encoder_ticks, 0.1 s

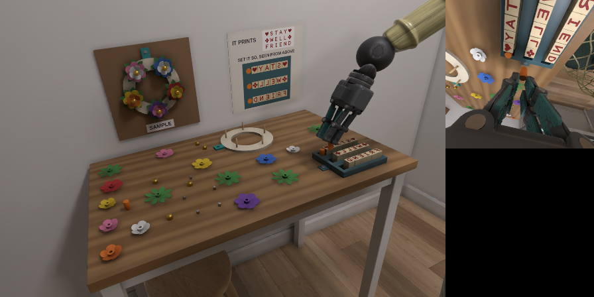R joints 148 51 19 130 -50 -30 -43, 576 -206 882, 12 49 -86, -97 22 0, 14. Torso joints 529. Base. Camera 123 391 1235, 77 -44 -46, -53 -84 -9
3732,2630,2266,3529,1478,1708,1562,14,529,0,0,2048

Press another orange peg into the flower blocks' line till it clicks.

3709,2647,2281,3524,1466,1681,1529,0,529,0,0,2048
